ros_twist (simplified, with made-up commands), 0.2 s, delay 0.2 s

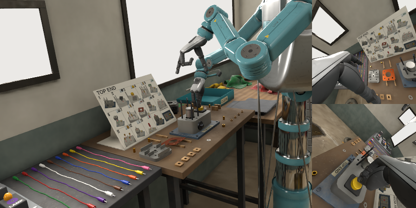R 416 -119 110, 1 1 -100, 50 87 2, 0, tips 14 47 121, 22 45 123, 6 47 123. L 433 118 329, 0 0 -100, -100 0 0, 72, tips 15 12 123, 15 -105 124, 6 -44 75. Base. Camera 410 1212 498, 16 -95 -26, -99 -14 -10

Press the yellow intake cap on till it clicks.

right_twist: {linear: {x: -0.002, y: -0.001, z: 0.023}, angular: {x: 0.00, y: 0.00, z: 0.00}}
right_gripper: {position: 0.000}
right_thumb: {thumb_x: -0.003, thumb_y: -0.018, thumb_z: 0.023}
right_index: {index_x: 0.005, index_y: 0.013, index_z: 0.007}
right_middle: {middle_x: -0.002, middle_y: 0.014, middle_z: 0.010}
left_twist: {linear: {x: -0.007, y: -0.016, z: -0.014}, angular: {x: 0.00, y: 0.00, z: 0.00}}
left_gripper: {position: 0.065}
left_thumb: {thumb_x: 0.000, thumb_y: -0.024, thumb_z: 0.010}
left_index: {index_x: 0.001, index_y: 0.051, index_z: 0.008}
left_middle: {middle_x: 0.000, middle_y: 0.000, middle_z: 0.000}
cmd_vel: {linear: {x: 0.000, y: 0.000}, angular: {z: 0.00}}
